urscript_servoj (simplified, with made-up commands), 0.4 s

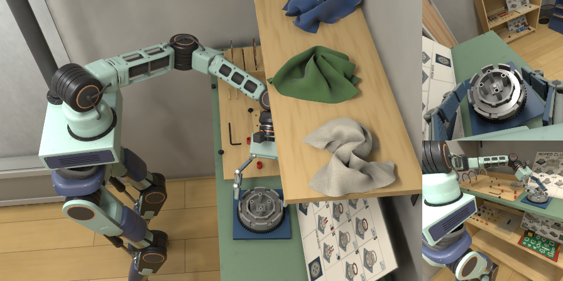R joints -39 103 -91 90 -128 -63 69, 497 -280 933, -26 -79 -55, -95 30 1, 120. Torso joints 400. Base. Camera 412 -1011 2109, -2 63 -77, 99 -8 -9
servoj([-0.6814, 1.8056, -1.5821, 1.5761, -2.2338, -1.1040, 1.1993])
rq_move(33)
set_torso([0.400])
set_base([0.000, 0.000, 0.0000])

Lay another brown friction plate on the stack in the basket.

servoj([-0.8088, 1.6215, -1.5345, 1.8121, -2.1605, -0.9037, 0.8113])
